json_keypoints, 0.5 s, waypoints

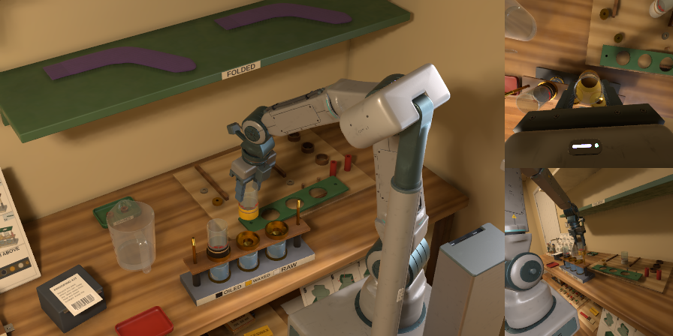R 441 155 204, 21 4 -98, 23 -97 1, 49. Base. Camera -764 872 1328, 68 -41 -60, -53 -85 -1
{"arm": {"points": [416.3, 149.5, 321.3, 433.5, 188.5, 203.9, 449.5, 121.1, 204.3]}, "base": [0.0, 0.0, 0.000]}

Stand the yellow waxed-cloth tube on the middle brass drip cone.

{"arm": {"points": [375.1, 194.2, 319.1, 392.1, 231.4, 201.8, 407.0, 168.9, 201.7]}}
